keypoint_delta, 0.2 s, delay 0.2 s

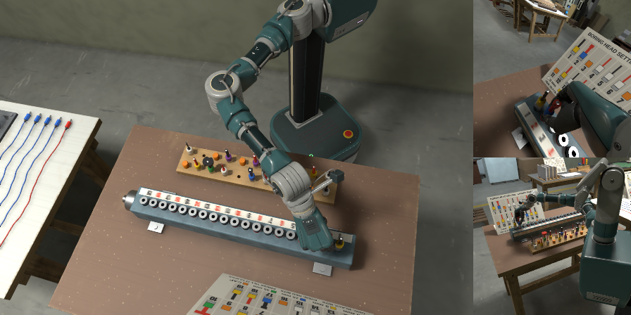R 105 962 264, 24 97 5, 24 -1 -97, 5, tips 16 33 124, 16 61 125, 7 45 62, -10 43 56, -22 42 51. Base. Camera 1874, -12 87 47, 99 13 0

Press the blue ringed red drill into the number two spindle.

R500502498501500496498500505t503526490i505473488m500500500r500499500l500500500 B500500500
